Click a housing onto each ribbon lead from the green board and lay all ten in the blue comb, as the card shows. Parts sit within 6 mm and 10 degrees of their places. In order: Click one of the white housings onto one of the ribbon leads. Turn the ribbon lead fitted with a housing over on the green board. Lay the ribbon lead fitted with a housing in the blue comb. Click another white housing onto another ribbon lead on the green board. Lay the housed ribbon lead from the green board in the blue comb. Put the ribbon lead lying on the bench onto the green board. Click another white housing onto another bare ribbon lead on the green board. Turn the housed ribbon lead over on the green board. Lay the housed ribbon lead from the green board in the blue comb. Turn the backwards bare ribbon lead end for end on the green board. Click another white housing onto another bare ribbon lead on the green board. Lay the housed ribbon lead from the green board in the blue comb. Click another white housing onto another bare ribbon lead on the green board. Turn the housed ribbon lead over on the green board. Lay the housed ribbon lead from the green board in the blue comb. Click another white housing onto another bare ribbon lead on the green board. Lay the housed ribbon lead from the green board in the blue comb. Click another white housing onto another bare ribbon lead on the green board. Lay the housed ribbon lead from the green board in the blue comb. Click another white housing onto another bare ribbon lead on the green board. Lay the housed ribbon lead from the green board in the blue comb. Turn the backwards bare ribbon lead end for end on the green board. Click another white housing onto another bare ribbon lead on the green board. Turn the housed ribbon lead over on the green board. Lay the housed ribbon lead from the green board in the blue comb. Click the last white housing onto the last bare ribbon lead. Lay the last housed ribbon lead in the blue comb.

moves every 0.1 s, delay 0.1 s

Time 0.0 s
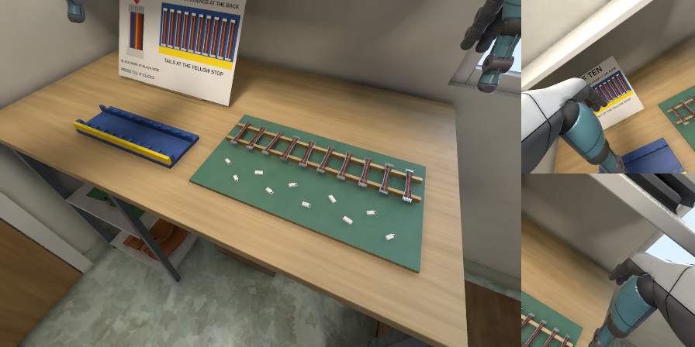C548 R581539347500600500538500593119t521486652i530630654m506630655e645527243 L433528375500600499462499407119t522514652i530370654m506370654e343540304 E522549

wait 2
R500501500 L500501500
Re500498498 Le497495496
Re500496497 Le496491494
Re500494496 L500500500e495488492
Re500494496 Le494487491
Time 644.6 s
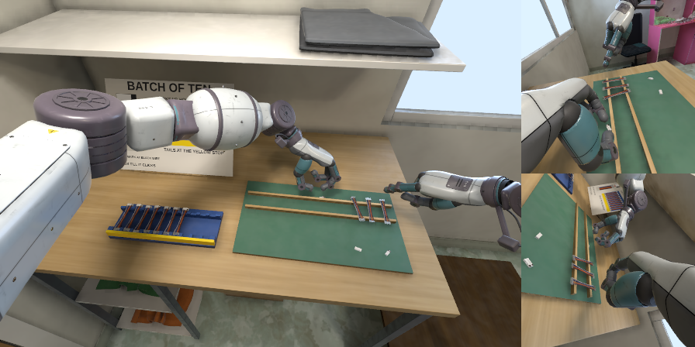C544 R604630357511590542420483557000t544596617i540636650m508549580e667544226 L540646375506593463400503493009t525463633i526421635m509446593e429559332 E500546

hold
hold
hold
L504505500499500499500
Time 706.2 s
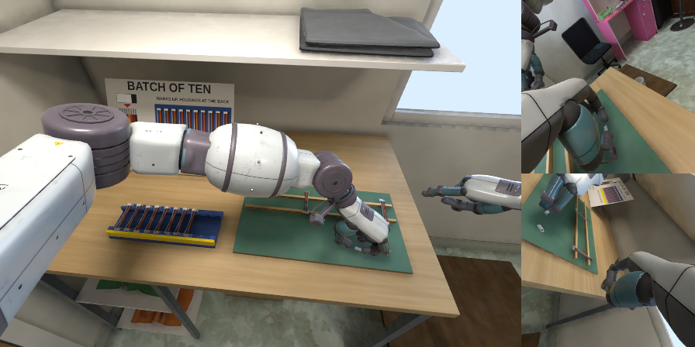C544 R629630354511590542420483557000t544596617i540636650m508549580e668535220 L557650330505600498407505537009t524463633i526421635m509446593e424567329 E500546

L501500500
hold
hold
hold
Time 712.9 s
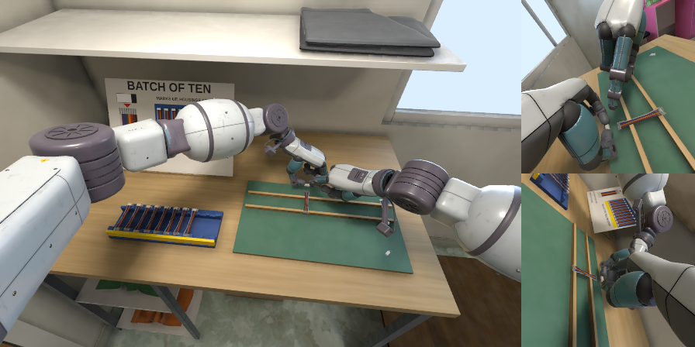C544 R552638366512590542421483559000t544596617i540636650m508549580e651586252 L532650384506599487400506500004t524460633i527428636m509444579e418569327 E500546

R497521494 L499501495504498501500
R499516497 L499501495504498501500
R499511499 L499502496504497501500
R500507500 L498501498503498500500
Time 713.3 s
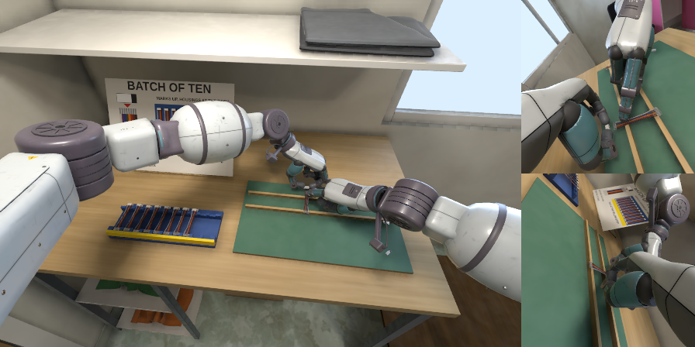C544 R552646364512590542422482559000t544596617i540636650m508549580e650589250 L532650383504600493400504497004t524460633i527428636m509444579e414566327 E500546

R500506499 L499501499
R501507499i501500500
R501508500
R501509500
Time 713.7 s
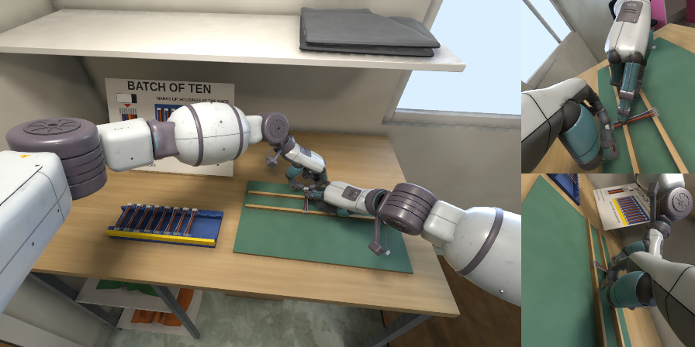C544 R551647364511590543422481559000t544596617i539639649m508549580e650590249 L532650382505600496400504496004t524460633i527428636m509444579e414567327 E500546

R501510500499500498500i502496501
R501511500i503495502 Li501508495
R501512500i503493502
R501513500i504493503
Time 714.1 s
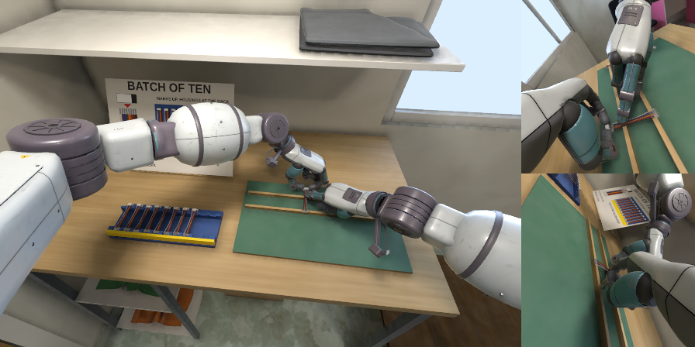C544 R552648364509589544422479559000t544596617i538641648m508549580e650590248 L532650383505600496400504496004t524460633i527428636m509444579e414567328 E500546

R500514500i505491503
R500514500i505491503
Ri506490504
Ri506490504
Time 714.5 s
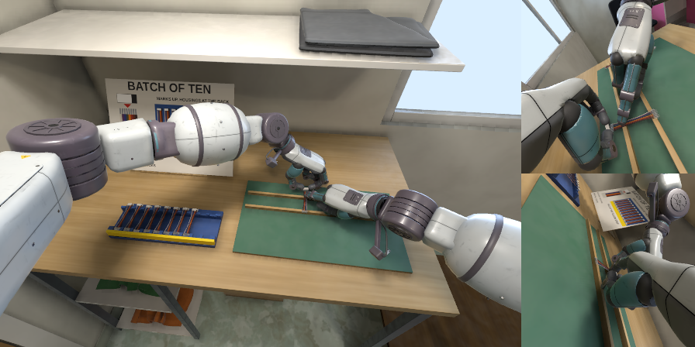C544 R552649364507589545422477558000t544596617i537642647m508549580e650591248 L531650383505600496400504496004t524460634i527428635m509444579e413567328 E500546

Ri506486505
Ri507487505
Ri507487505
Ri508486505 L500501502
Ri508484505 L500501503
R500512500i508483505
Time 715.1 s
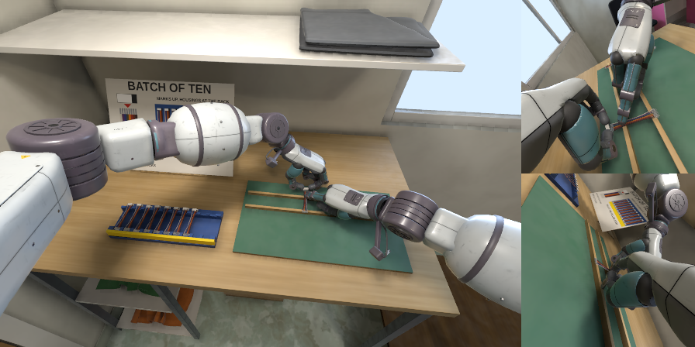C544 R552649364507589545423476559000t544596617i539641648m508549580e650591247 L532650383504600496400504496004t524460634i527428635m509444579e414567328 E500546

Ri507482506
Ri507482506
Ri507481506
Ri507481506 L500501501
R500513500i507480506 L499501500
R500514501 L499501499
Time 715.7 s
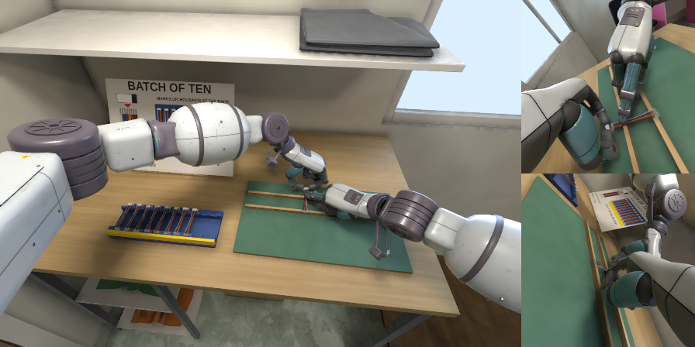C544 R551649364507589546423476559000t544596617i539639649m508549580e650591247 L532650383505600496400504496004t524460634i527428635m509444579e414567328 E500546

R499514501i507480505 L499500499
L500501500
R500515501i507480505 L500502501
R500515501
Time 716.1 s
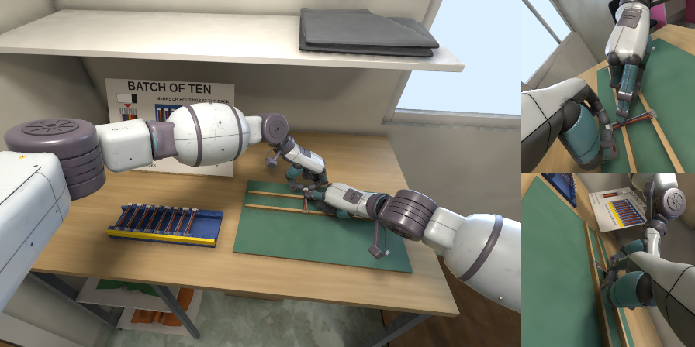C544 R551648365506589546423475559000t544596617i540637649m508549580e649591248 L531650382505600496400504496004t524460634i527428635m509444579e413567328 E500546

hold
L500503501
hold
Ri506482504
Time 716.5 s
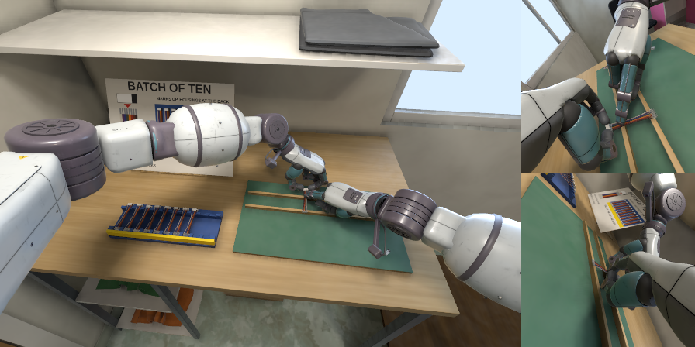C544 R551648365506589546423475559000t544596617i541636650m508549580e649591248 L531651382505600496400504496004t524460634i527428635m509444579e413567328 E500546

L500503502
hold
L500502501
L500501501
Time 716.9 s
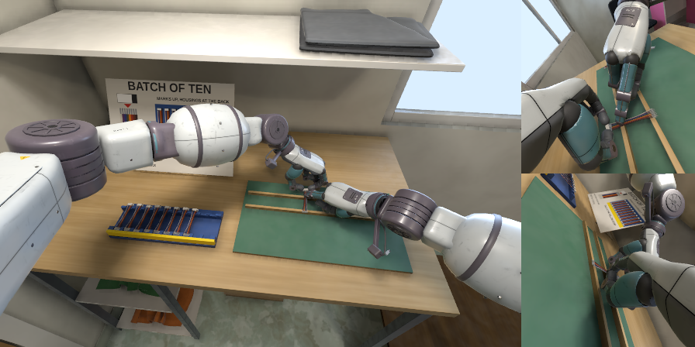C544 R551648365506589546423475559000t544596617i541635650m508549580e649592248 L531651382504600495400504496004t524460633i527428635m509444579e413567328 E500546

hold
Ri505483505 L501501501
L502501501
Ri505484505
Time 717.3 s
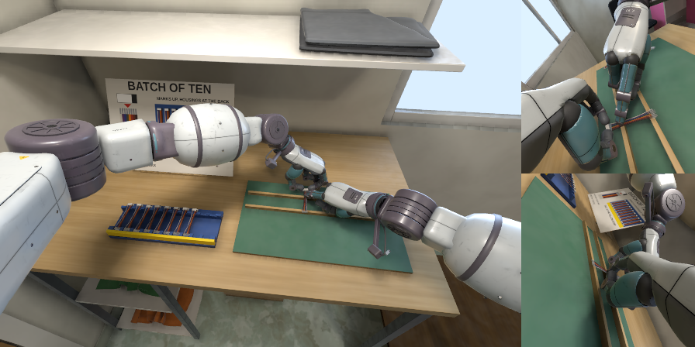C544 R551648365506589546423475559000t544596617i540635650m508549580e649591248 L531651382504600495400504496004t524460634i527428635m509444579e413567328 E500546

L503502501
L502502501499501500500e503497502
L501501500499504500500i501507497e504499501
Ri506484504 L501501500500507500500
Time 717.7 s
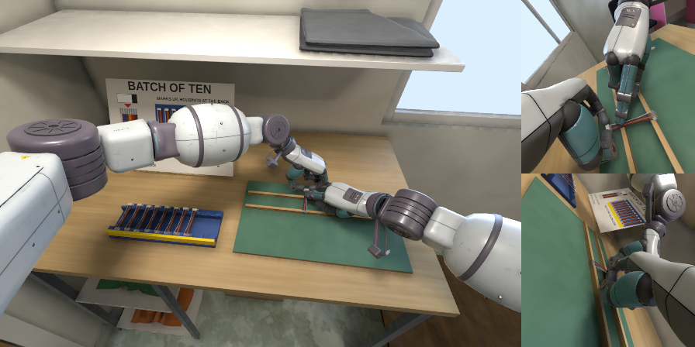C544 R551648365506589546423475559000t544596617i540635650m508549580e650591248 L532650382504600495400504497004t524461633i527429635m509444579e414566328 E500546

L500501500500508500500
Ri505485503 L500502500500506500500
hold
hold
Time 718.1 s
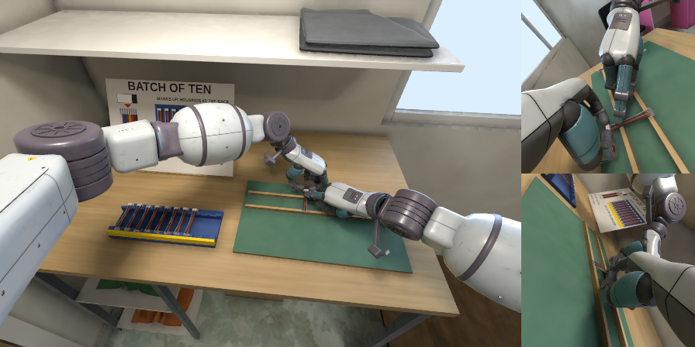C544 R551648365506589546423475558000t544596617i540636650m508549580e649591248 L532651381504600495400504507004t524461634i527429636m509444579e416568328 E500546

hold
Lt501496498i501503498
Lt499500500i500501500
Lt500501500i500499500
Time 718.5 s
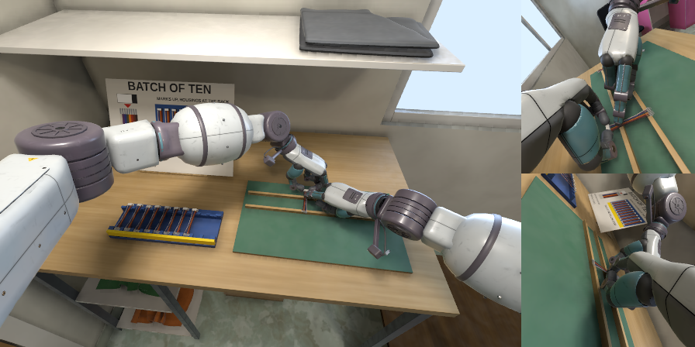C544 R551648365506589546423475559000t544596617i540636649m508549580e649591248 L532651381504600495400504507004t524461633i527429636m509444579e416568328 E500546

Ri505484505
Lt501502500i500498500
Lt500502500
Lt500505500i499495500m500500501
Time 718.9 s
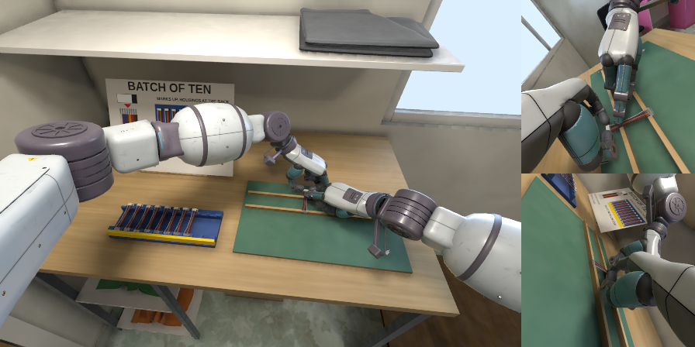C544 R551648365506589546423475559000t544596617i540636650m508549580e649591248 L532651381504600495400504507006t524462633i527427636m509444579e416568328 E500546

Lt500503500i499493500m500501506
Lt500501500i499495500m500500507
Lt500498500m500500507
Lm500500507
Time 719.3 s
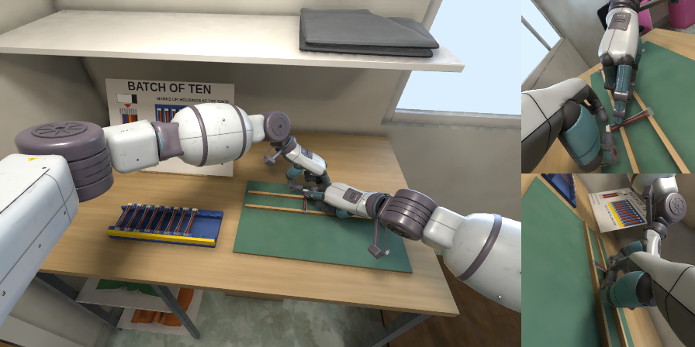C544 R551648365506589546423475558000t544596617i540636650m508549580e649591248 L532651381504600495400504507011t524465633i526421636m509445586e416568328 E500546

Lm500501506
L500502504498498500500m500501505
L500503509496494499500
L500503512494491499500
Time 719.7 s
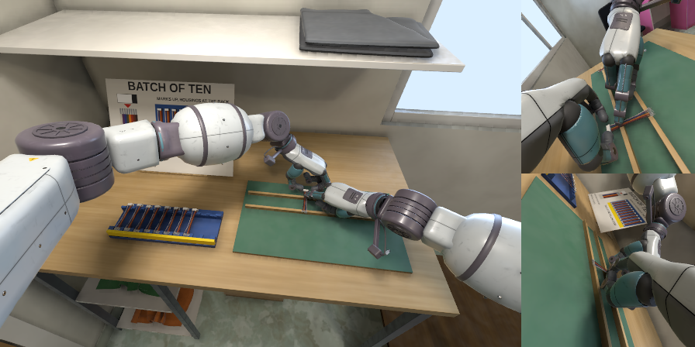C544 R551648365506589546423475559000t544596617i540636650m508549580e649591248 L532651382505600493400505503010t524463633i526421636m509446593e416569328 E500546

L501503513493490499500
Ri505485504 L501503511495492499500
hold
hold
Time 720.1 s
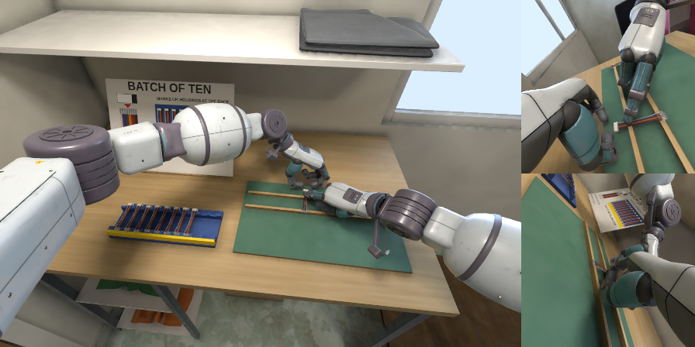C544 R551648365506589546423475558000t544596617i540636650m508549580e649591248 L532652385507599486400506492010t524463633i526421636m509446593e417570328 E500546

hold
hold
hold
L500502502499500500500
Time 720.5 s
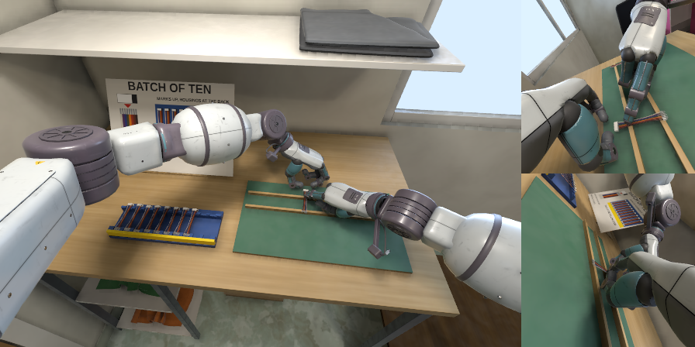C544 R551648365506589546423475558000t544596617i540636650m508549580e649591248 L532651385507599487400506492010t524463633i526421636m509446593e417570328 E500546

L501503502
L501503501
hold
hold
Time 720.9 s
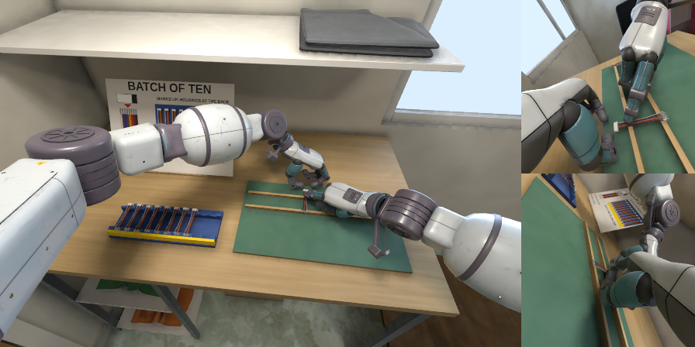C544 R551648365506589546423475558000t544596617i540636650m508549580e649591248 L532652385507599486400506492010t524463633i526421636m509446593e418570328 E500546

Ri504485504
Lt500499500i500502500
R501516500 L500502502t500495500i501506500
L500503502
R501517500 L500504502i501506500
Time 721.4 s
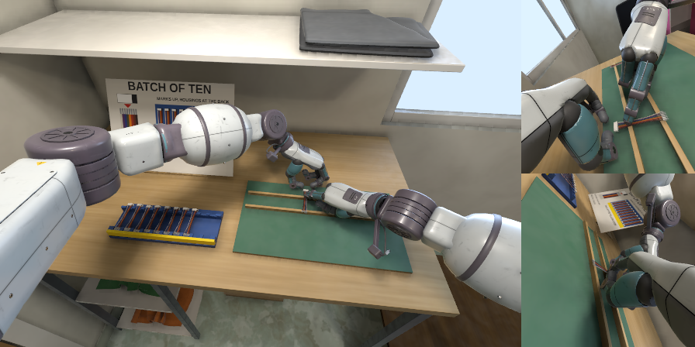C544 R551649365506589546423475558000t544596617i540636650m508549580e649591248 L532652385507599486400506492004t524460633i527426636m509446593e418571328 E500546

Ri505485504 L499505502t500497500i500506500
R501518501 L499504502i500506500
L500504502t500497500i501506500
R501518501i506485504 L500503501t500496500
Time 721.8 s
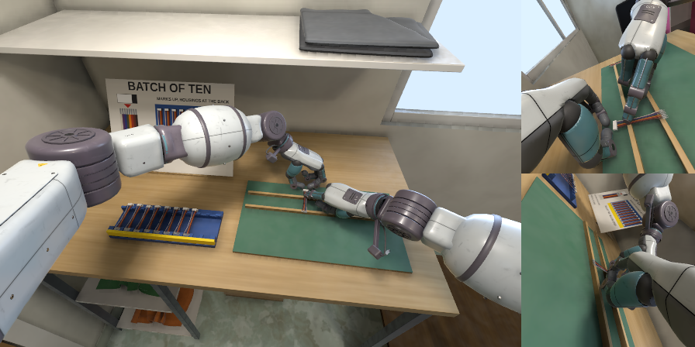C544 R551649365505589546423474558000t544596617i539636650m508549580e649592248 L532653385507599486400506492000t524457634i527433636m509446593e418571328 E500546

L499503500t500495500
R501518500 Lt500495499
Lt500495499
R501518501i506484504 L500502502t500500499i500501499
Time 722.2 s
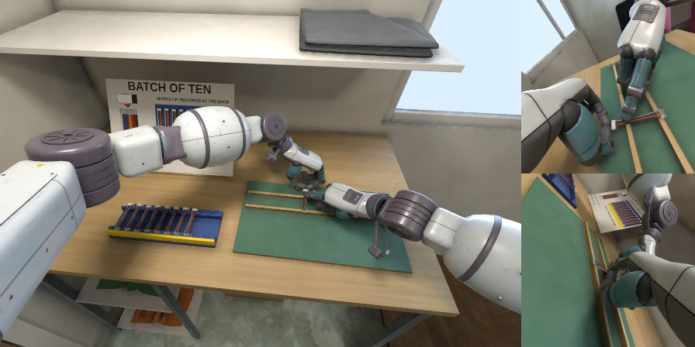C544 R551649365505588546423474558000t544596617i539637649m508549580e649592248 L532653385507599486400506492000t524452633i528434636m509446593e417571328 E500546

Lt500499499i500503498m500500498
Lm500500497
Lt501498499m500500496e499497500
Lm500500496
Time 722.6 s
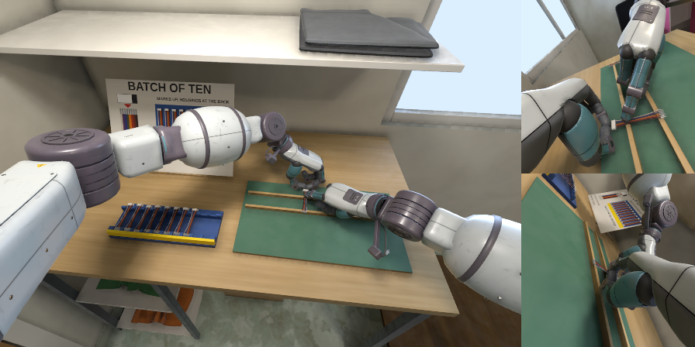C544 R551649365505588546423474558000t544596617i540637649m508549580e649592248 L532653385507599486401506492000t524452633i528436635m509446590e417571328 E500546

Ri507483505 L499502501m500500497
R501518502 L499504498500500500500m500500497
L499504496
R501518503 L499503496
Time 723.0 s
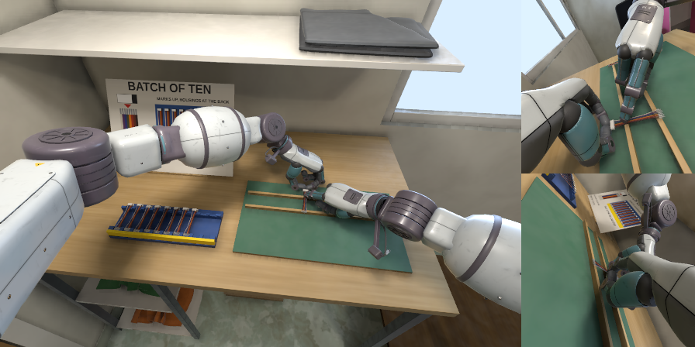C544 R551649366505588547423474558000t544596617i540636649m508549580e649592248 L531654384507599487401506492000t523452633i528436635m509446586e416571328 E500546

L499503497t502495498i501504498m500499499
Lt502494497i501506496m500499497
Ri505484504 Lm500500496
Lm500500496
